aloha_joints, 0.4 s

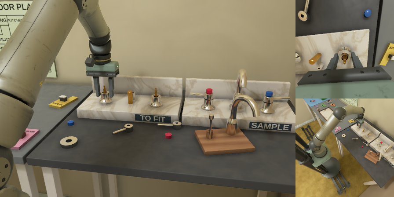R joints 10 47 21 75 -17 62 -167, 665 24 74, -1 0 -100, 0 100 0, 42. Torso joints 474. Base. Camera -247 -346 460, 90 20 -39, 21 -98 -3
[0.174, 0.818, 0.360, 1.306, -0.298, 1.077, -2.916, 0.38, 0.474, 0.000, 0.000, 0.000]

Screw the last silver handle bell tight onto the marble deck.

[0.177, 0.817, 0.362, 1.308, -0.296, 1.073, -2.919, 0.00, 0.474, 0.000, 0.000, 0.000]
